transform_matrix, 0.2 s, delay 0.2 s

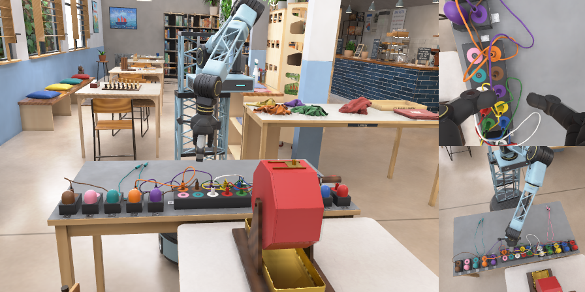R 767 -230 164, -5 -6 -100, -95 31 3, 45, tips 0 -35 159, 30 125 157, 0 33 161, -30 123 158. Base. Camera 1984 -549 614, -91 29 -31, 30 95 4
matrix: -0.309 -0.950 -0.051 0.767 -0.948 0.312 -0.063 -0.230 0.075 0.029 -0.997 0.164; gripper: 0.045; thumb: 0.000 -0.035 0.159; index: 0.030 0.125 0.157; middle: 0.000 0.033 0.161; ring: -0.030 0.123 0.158
base: 0.000 0.000 0.000

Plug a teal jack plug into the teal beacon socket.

matrix: -0.015 -0.994 -0.112 0.691 -0.994 0.027 -0.107 -0.285 0.109 0.110 -0.988 0.147; gripper: 0.074; thumb: 0.000 -0.050 0.175; middle: 0.000 0.048 0.178; ring: -0.030 0.125 0.157
